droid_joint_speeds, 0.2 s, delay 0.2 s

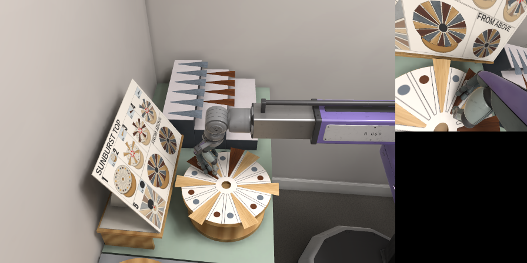R joints -3 89 147 -8 -80 43, 700 29 152, -32 27 -91, 69 -58 -42, 22, tips 15 29 122, 24 66 123, 6 66 123, -9 32 78, -18 32 70. Torso joints 691. Base. Camera 602 826 1109, 12 -71 -69, -99 -13 -4

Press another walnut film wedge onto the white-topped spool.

[0.12, 0.07, 0.061, 0.02, -0.05, -0.13, 0.77, 0.000, 0.000, 0.000, 0.000, 0.000, 0.000, 0.000, 0.000, 0.000, 0.000, 0.000, 0.000, 0.000, 0.000, 0.000, 0.000, 0.000, 0.000, 0.00]
